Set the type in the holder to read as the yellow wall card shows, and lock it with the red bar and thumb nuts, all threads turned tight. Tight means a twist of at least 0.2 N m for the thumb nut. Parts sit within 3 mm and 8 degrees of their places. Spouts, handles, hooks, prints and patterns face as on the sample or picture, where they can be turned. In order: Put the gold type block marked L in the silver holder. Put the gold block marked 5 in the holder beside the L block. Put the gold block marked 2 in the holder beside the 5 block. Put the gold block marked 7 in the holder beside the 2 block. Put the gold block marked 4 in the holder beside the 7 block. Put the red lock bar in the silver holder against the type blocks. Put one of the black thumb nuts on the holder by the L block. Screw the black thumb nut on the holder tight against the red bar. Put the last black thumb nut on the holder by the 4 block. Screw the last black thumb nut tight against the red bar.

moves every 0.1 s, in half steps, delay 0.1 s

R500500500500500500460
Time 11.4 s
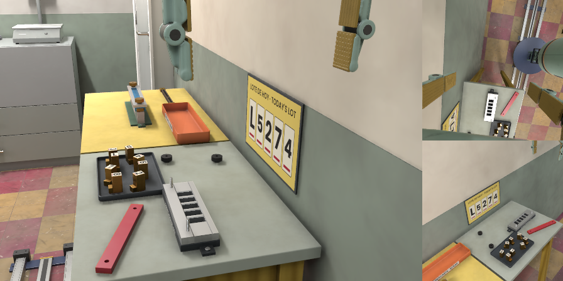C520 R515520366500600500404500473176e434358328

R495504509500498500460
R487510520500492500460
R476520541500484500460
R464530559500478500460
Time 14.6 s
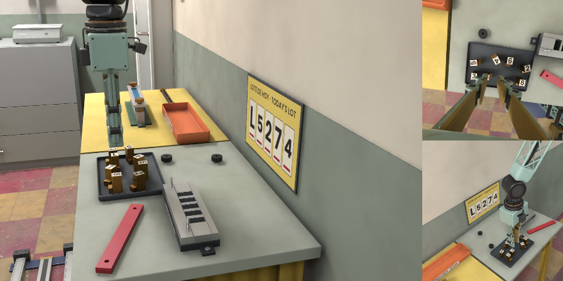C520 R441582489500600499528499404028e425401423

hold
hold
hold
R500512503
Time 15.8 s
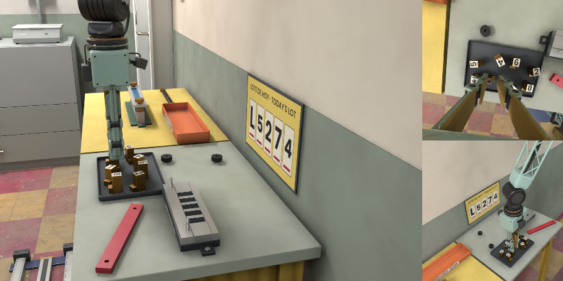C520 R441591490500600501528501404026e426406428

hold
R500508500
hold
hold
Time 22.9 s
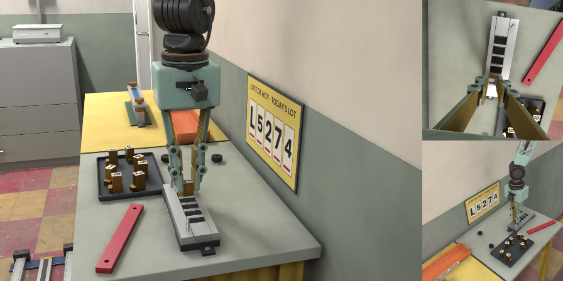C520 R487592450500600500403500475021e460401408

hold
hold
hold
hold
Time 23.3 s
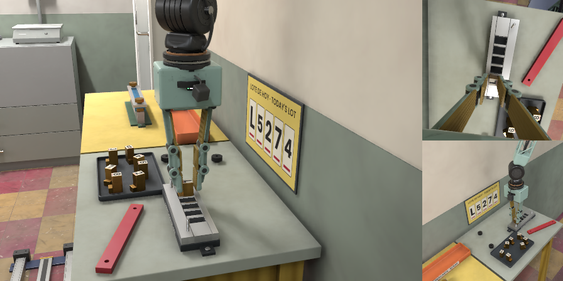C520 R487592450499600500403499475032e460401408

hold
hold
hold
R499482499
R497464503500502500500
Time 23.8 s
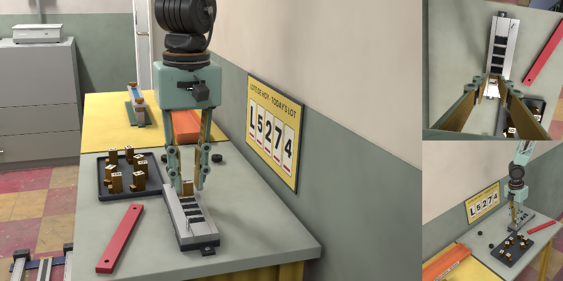C520 R487592450500600500403500475032e460400407

R484452520500514500500
R468460544500530500500
R449478570497548500500
R437496589500562500500
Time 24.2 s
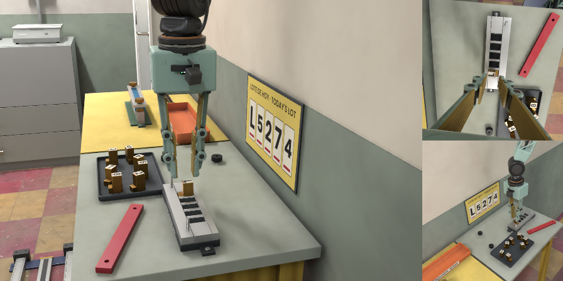C520 R483584456500600501401500489032e452396407

R429512598500566500500
R427510596501566501500
R429508598501568501500
R430510596503568503500
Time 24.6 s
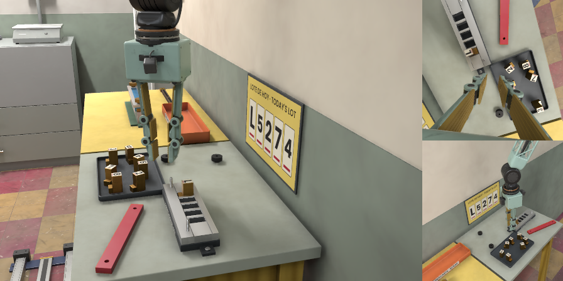C520 R468585475501600499406501535032e442402418

R429510598504566501500
R429510595504566501500
R436510588504560501500
R444508576504554501500
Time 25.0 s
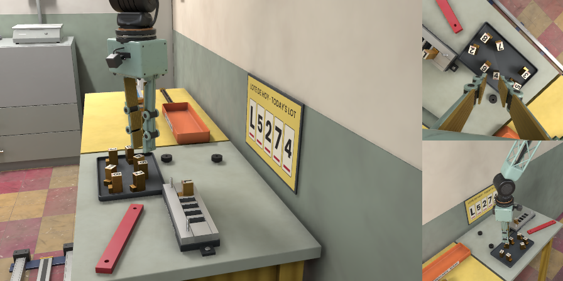C520 R456586492501600499429501571032e434407426

R458506557503540503500
R472504537503524503500
R489504517504510501500
R497500506504504501500
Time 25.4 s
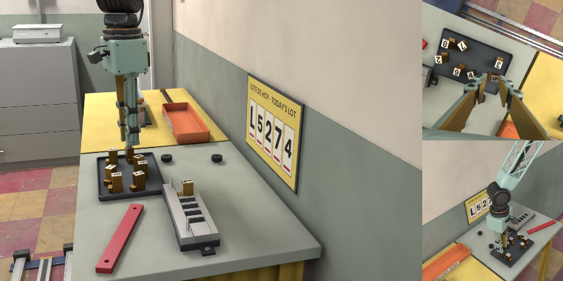C520 R447587505501600498454502589032e428412433

hold
hold
R501516499
R503532500
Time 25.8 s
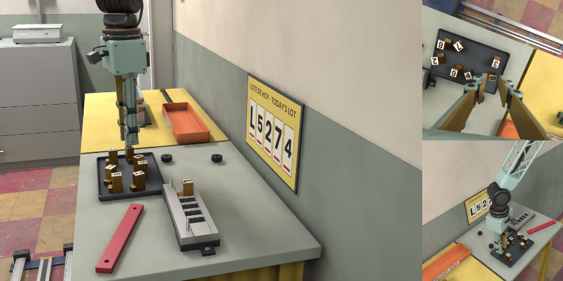C520 R446587506500600500455500589032e428412432

R501540501
R501532501
R500516500
R500506500
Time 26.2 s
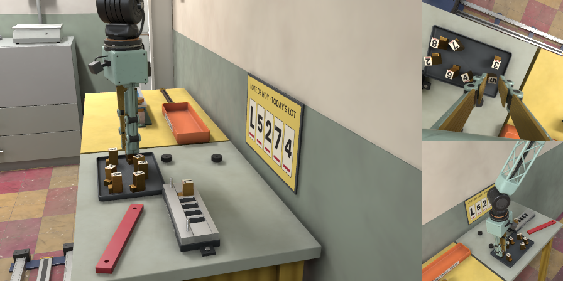C520 R447595506500600500455500589032e429417436

hold
R500500500500500500486
hold
hold
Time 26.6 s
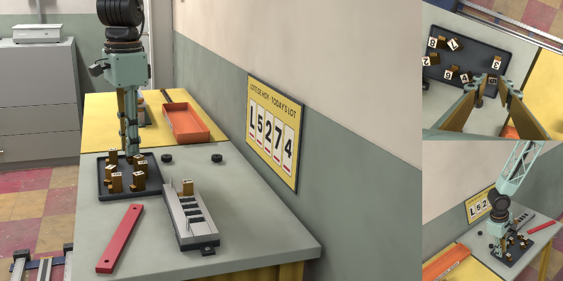C520 R447595506500600500455500589032e429416436

hold
R500502500500500500495
hold
hold
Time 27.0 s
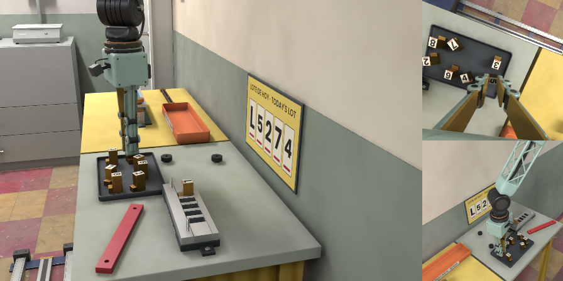C520 R447595506500600500455500589021e429416436

R500486500
R500468500
R500440500
R501422499
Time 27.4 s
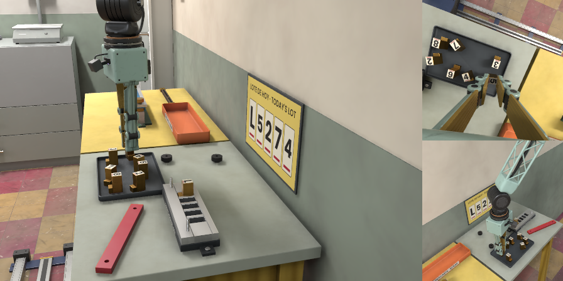C520 R447589506500600501455500589021e428413433

R504408496499504501500
R509410487499510501500
R527440459499532501500
R545472430499556501500
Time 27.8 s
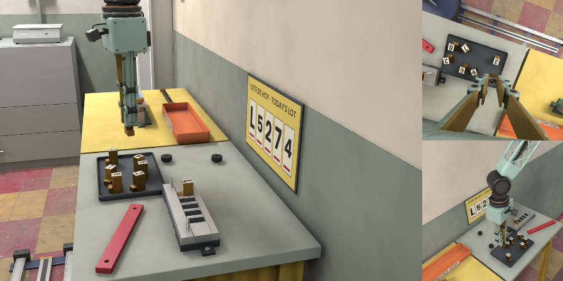C520 R449572502500600500464500593021e428402423

R557496414500570500500
R559500413497572500500
R559504413497570500500
R559504413496570499500
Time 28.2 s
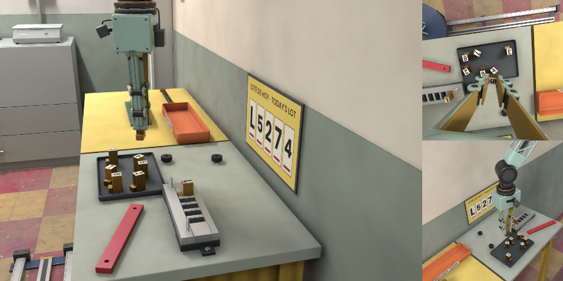C520 R461572484499600502514498599021e436395413

R559504413496572499500
R559504413496572499500
R559504413497570500500
R559504413497570500500
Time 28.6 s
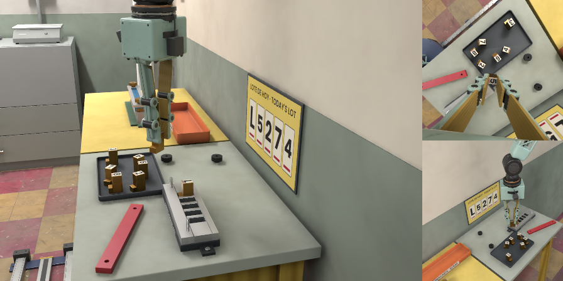C520 R473573466499600502561499579021e444391405

R559504413497570500500
R557504414496570499500
R552512420496564499500
R545526433496554499500
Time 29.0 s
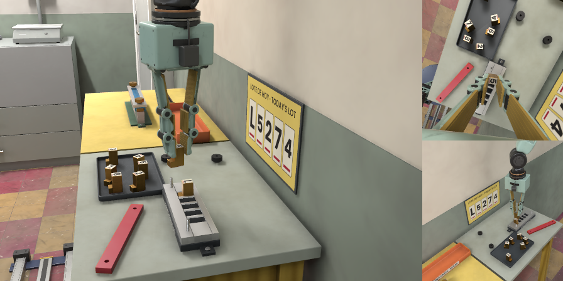C520 R484574450499600502589500545021e451389398

R528548458496534499500
R512560484
R500556500497502497500
R499538501
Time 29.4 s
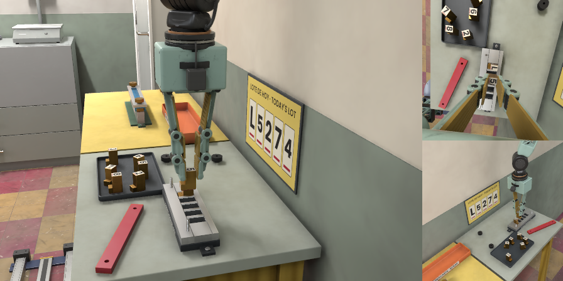C520 R489584443499600500597501525021e459393398

R499516501
R500504500
hold
hold
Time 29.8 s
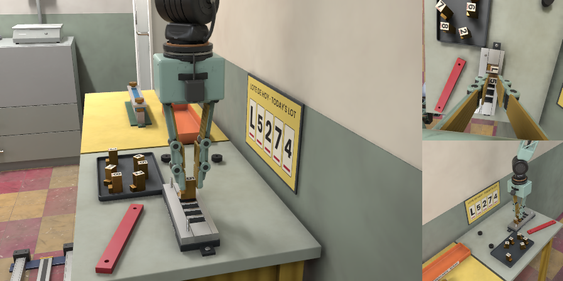C520 R488587443500600500597500525021e460396402

R500500500
R500504500
R500508500
R500512500
R500510500
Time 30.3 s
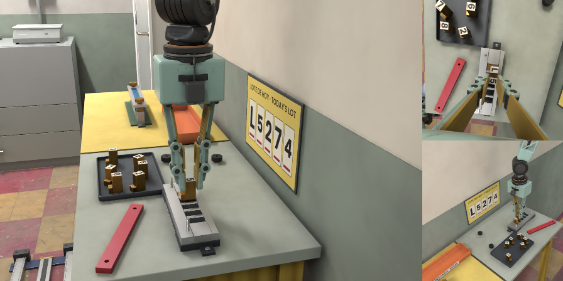C520 R488589443500600500597500525021e461397403

R499510501
R499510501
R500512500
R500510500
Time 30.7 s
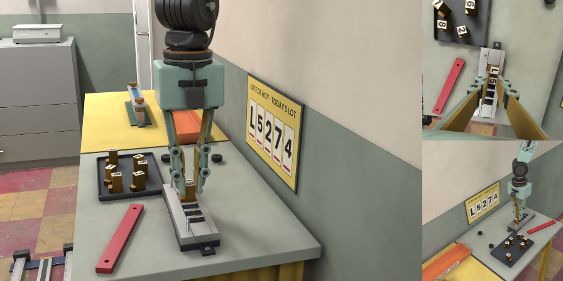C520 R488591443500600500597500525021e462399404

hold
hold
hold
hold
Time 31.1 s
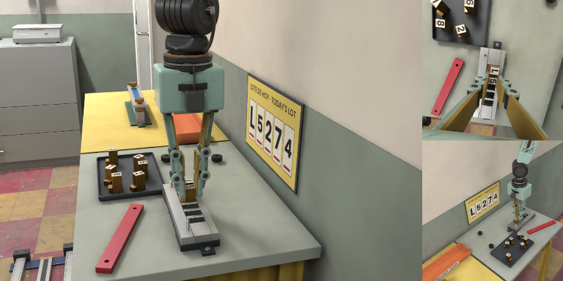C520 R488592443500600500597500525021e462399404

R500500500500500500511
hold
hold
hold
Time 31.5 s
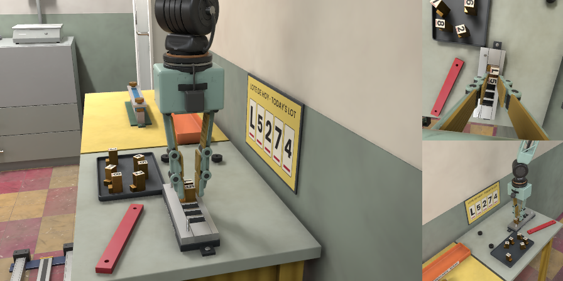C520 R488592443500600500597500525032e462399404

hold
hold
R500486500
R500470500
R499446501500498500500
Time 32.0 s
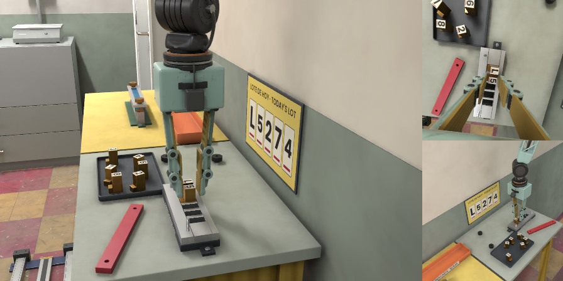C520 R488591443500600500597500525032e462399404

R492436509500496500500
R464450527500488500500
R437476548500478500500
R419500561499472501500
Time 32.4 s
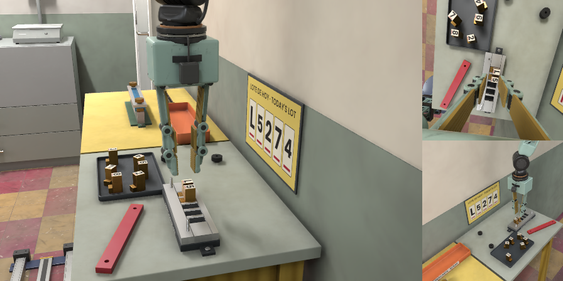C520 R482580448500600501594500533032e452391400

R416504561499470501500
R417504560500470500500
R419508558501472501500
R435520546503478503500
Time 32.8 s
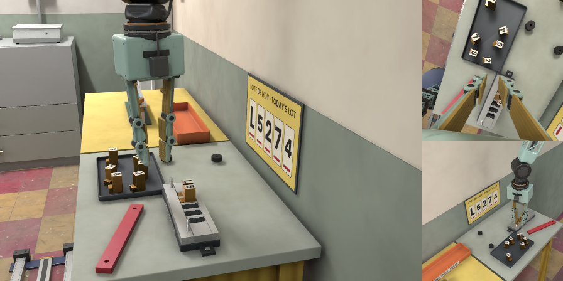C520 R465580461501600500585499552032e441393408

R455534532502484504500
R477534517
R492528506
R501516499
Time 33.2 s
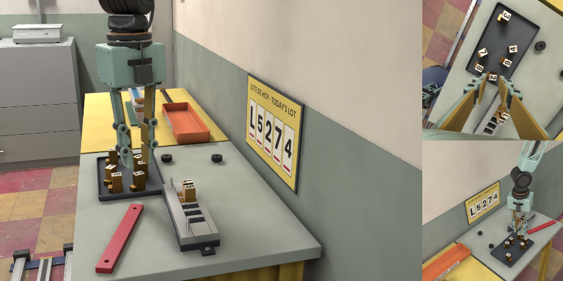C520 R459587465500600499581500558032e439397415

R501506499
hold
hold
R500516500
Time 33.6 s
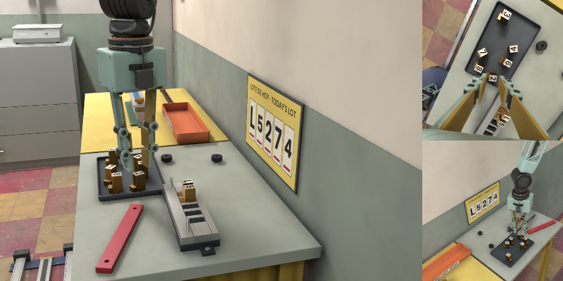C520 R459588465500600500581500558032e439398415

R500530500500498500500
R501538501
R500530500
R500516500
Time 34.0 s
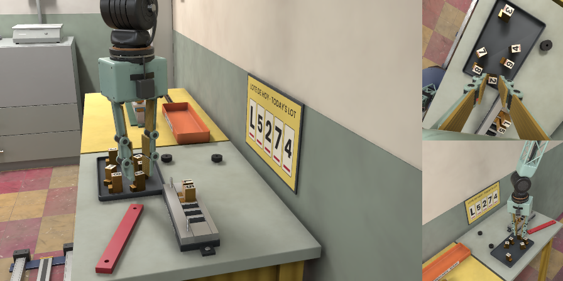C520 R459593465499600500581501559032e441401418

hold
hold
R500500500500500500486
R500502500
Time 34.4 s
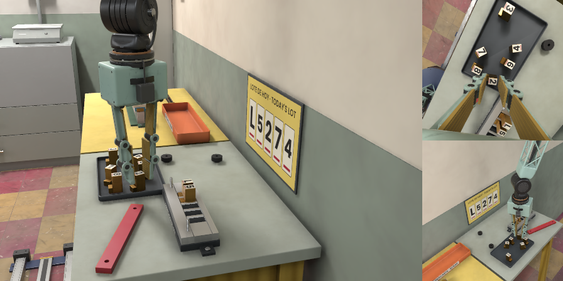C520 R459594465500600500581500559032e441402419

hold
hold
hold
hold
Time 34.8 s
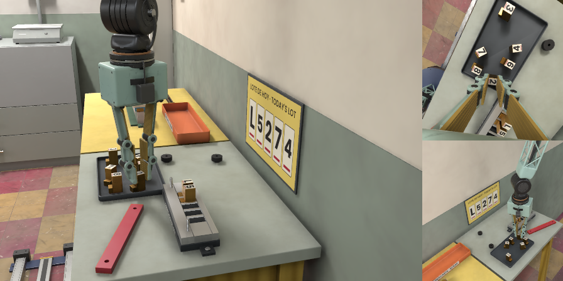C520 R459595465499600500581500559021e441403419

R500500500500500500495
hold
hold
R500484500
R500466500
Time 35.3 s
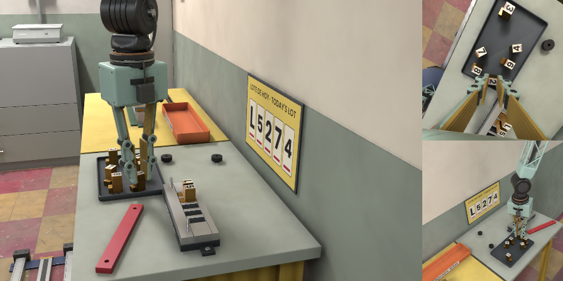C520 R459595465499600500581500559021e441402419

R500436500
R504420498500502500500
R518418484500506500500
R535432467500512500500
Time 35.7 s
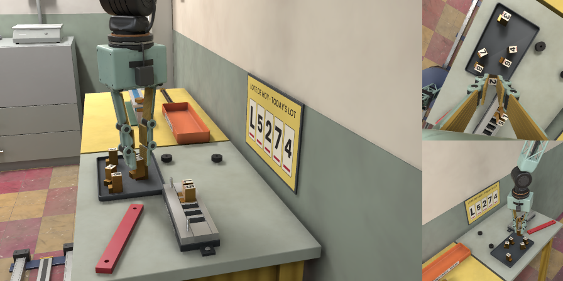C520 R459581465500600501581500558021e438392409

R560462447499520501500
R577488432499526501500
R585506426497528500500
R583506424499528499500
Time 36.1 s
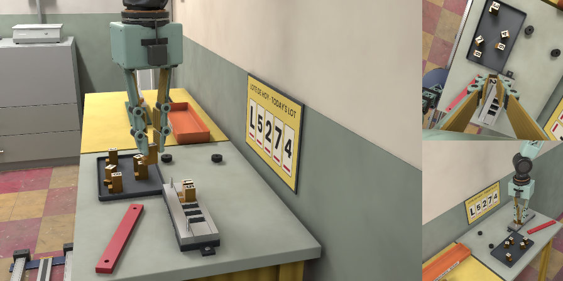C520 R470575455499600501588500547021e444388401

R582508426497526497500
R576514432497524497500
R551534454497518497500
R525556476
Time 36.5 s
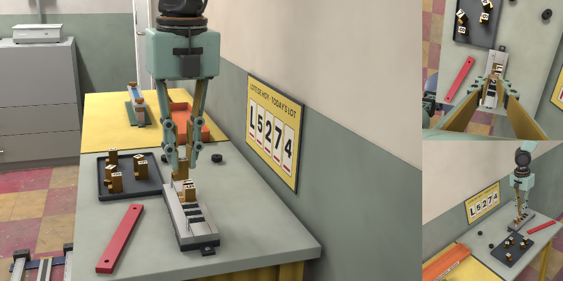C520 R488577439498600502596501528021e459389393

R508558494
R501540501
R499516501
hold
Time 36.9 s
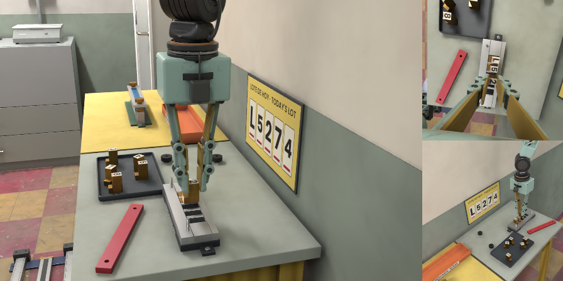C520 R490587437499600500596501526021e462394398

hold
R500500500
hold
R500504500500502500500
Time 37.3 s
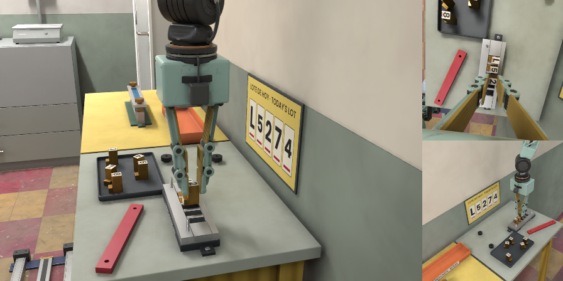C520 R490587437500600500596500526021e462395398

R500508497
R500512497
R499512499
R500510500
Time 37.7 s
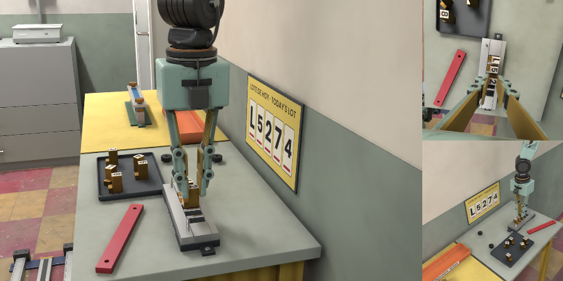C520 R490589437500600500597500526021e463396400

R500510500
R500510500
R500510500
hold
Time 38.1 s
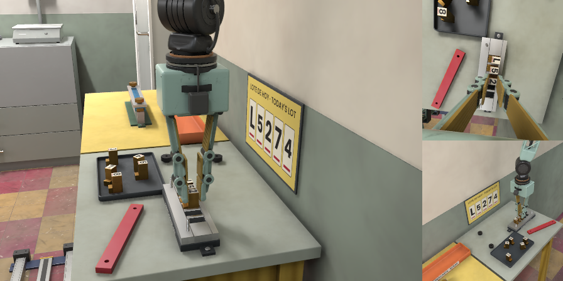C520 R490592437500600500597500526021e464397401

hold
R500502500500500500511
hold
R500500500
hold
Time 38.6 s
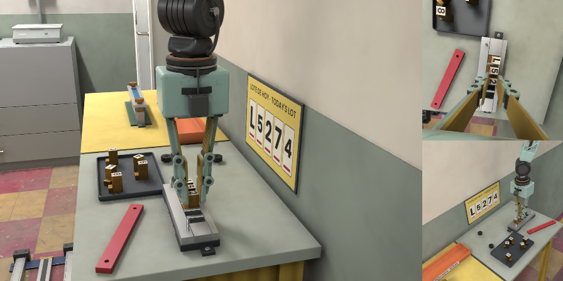C520 R490592437500600500597500526029e465398401

hold
hold
R500484500
R497466503500498500500
R485446511500492500500
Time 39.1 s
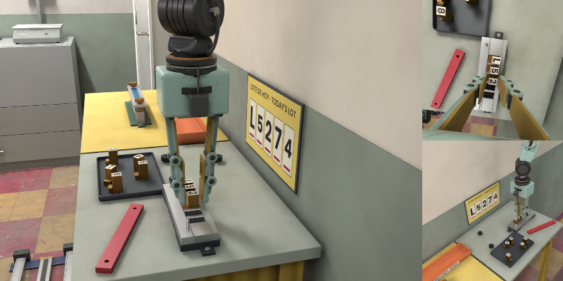C520 R490591437500600500597500526032e464397401

R470444524500482500500
R444462543500468500500
R420488560500456500500
R408504570500448500500
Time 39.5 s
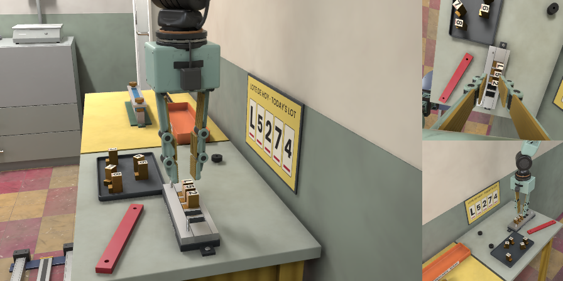C520 R482581443500600501591500541032e452391400

R405504570499448501500
R405504568500448503500
R404506569500448503500
R407504569503448503500
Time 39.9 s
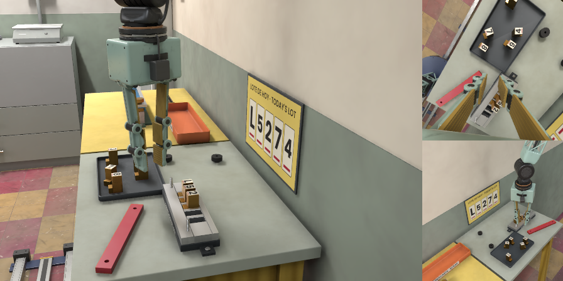C520 R463582457501600499570500572032e438393409

R408504567503448503500
R418510560503454503500
R431518551502462504500
R457526531502476504500
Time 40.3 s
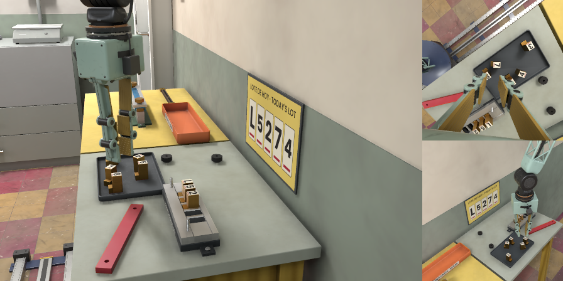C520 R445583470501600499541500591032e427396417

R482528513
R496520502
hold
hold
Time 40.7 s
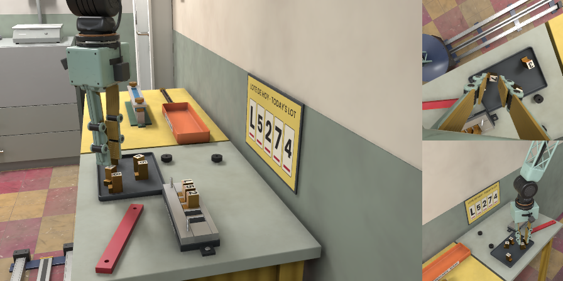C520 R441588473500600500534500594032e427399420

hold
R501516501
R503530503
R502538504
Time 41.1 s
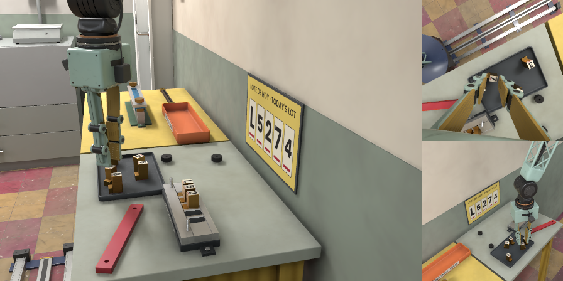C520 R441588473500600500534500594032e427399420

R501530501
R500516500
hold
hold
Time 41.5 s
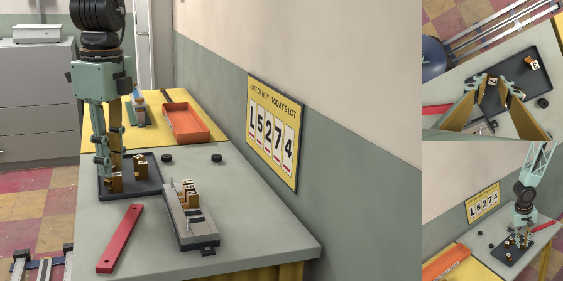C520 R441595474500600500534500594032e428403424

R500500500500500500486
hold
hold
hold
